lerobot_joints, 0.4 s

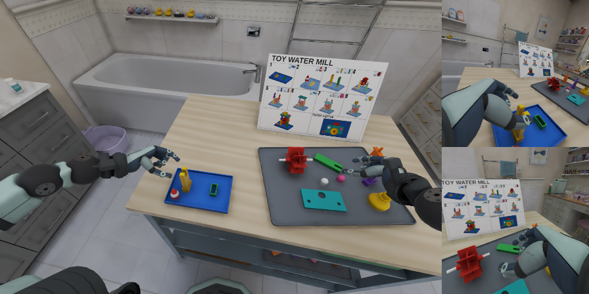R joints 151 80 42 136 52 27 14, 484 -268 152, 47 57 -67, 77 -64 -1, 27, tips 12 12 104, 13 67 106, 6 36 62, -9 34 55. L joints 121 102 58 132 26 -16 -33, 398 213 130, -2 -88 -47, -100 5 -5, 27, tips 13 -12 105, 13 -66 105, 5 -36 62, -9 -34 55. Torso joints 668. Base. Head 12 48. Camera 129 16 549, 65 14 -74, 21 -98 0
{"right_j1.pos": 150.7, "right_j2.pos": 80.0, "right_j3.pos": 42.1, "right_j4.pos": 136.2, "right_j5.pos": 52.0, "right_j6.pos": 26.8, "right_j7.pos": 13.7, "right_grip.pos": 34, "right_thumb_x.pos": 12.4, "right_thumb_y.pos": 11.6, "right_thumb_z.pos": 104.3, "right_index_x.pos": 13.0, "right_index_y.pos": 66.9, "right_index_z.pos": 105.5, "right_middle_x.pos": 5.6, "right_middle_y.pos": 36.2, "right_middle_z.pos": 62.2, "right_ring_x.pos": -8.7, "right_ring_y.pos": 34.0, "right_ring_z.pos": 55.1, "left_j1.pos": 120.7, "left_j2.pos": 102.4, "left_j3.pos": 58.3, "left_j4.pos": 132.1, "left_j5.pos": 25.9, "left_j6.pos": -16.3, "left_j7.pos": -33.1, "left_grip.pos": 33, "left_thumb_x.pos": 12.7, "left_thumb_y.pos": -12.1, "left_thumb_z.pos": 104.7, "left_index_x.pos": 12.6, "left_index_y.pos": -66.1, "left_index_z.pos": 105.4, "left_middle_x.pos": 5.3, "left_middle_y.pos": -36.3, "left_middle_z.pos": 62.2, "left_ring_x.pos": -8.6, "left_ring_y.pos": -33.9, "left_ring_z.pos": 55.5, "t1.pos": 667.6, "forward.pos": 0.0, "left.pos": 0.0, "turn_left.pos": 0.0, "pan.pos": 11.9, "tilt.pos": 48.0}

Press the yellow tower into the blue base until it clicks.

{"right_j1.pos": 150.7, "right_j2.pos": 80.0, "right_j3.pos": 42.1, "right_j4.pos": 136.3, "right_j5.pos": 52.1, "right_j6.pos": 26.8, "right_j7.pos": 13.7, "right_grip.pos": 34, "right_thumb_x.pos": 12.7, "right_thumb_y.pos": 11.8, "right_thumb_z.pos": 104.3, "right_index_x.pos": 13.0, "right_index_y.pos": 66.8, "right_index_z.pos": 105.5, "right_middle_x.pos": 5.6, "right_middle_y.pos": 36.2, "right_middle_z.pos": 62.3, "right_ring_x.pos": -8.7, "right_ring_y.pos": 34.0, "right_ring_z.pos": 55.3, "left_j1.pos": 123.5, "left_j2.pos": 94.1, "left_j3.pos": 64.4, "left_j4.pos": 130.5, "left_j5.pos": 38.2, "left_j6.pos": -19.5, "left_j7.pos": -35.8, "left_grip.pos": 33, "left_thumb_x.pos": 12.5, "left_thumb_y.pos": -12.2, "left_thumb_z.pos": 104.7, "left_index_x.pos": 12.8, "left_index_y.pos": -66.2, "left_index_z.pos": 105.4, "left_middle_x.pos": 5.4, "left_middle_y.pos": -36.6, "left_middle_z.pos": 61.6, "left_ring_x.pos": -8.6, "left_ring_y.pos": -33.9, "left_ring_z.pos": 55.6, "t1.pos": 667.5, "forward.pos": 0.0, "left.pos": 0.0, "turn_left.pos": 0.0, "pan.pos": 11.8, "tilt.pos": 48.0}
